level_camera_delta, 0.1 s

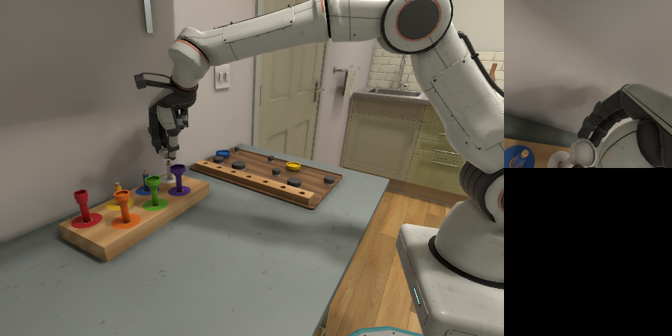R -228 265 741, -2 100 3, -61 -3 79, 38, tips 21 37 176, 34 96 178, 9 96 177, -14 60 80, -31 60 72. Base. Camera 1248, 1 39 92, 100 -3 0

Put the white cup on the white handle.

R499503501500500500485t501513497i499493498m500493498r500500500l501499500 B500500500
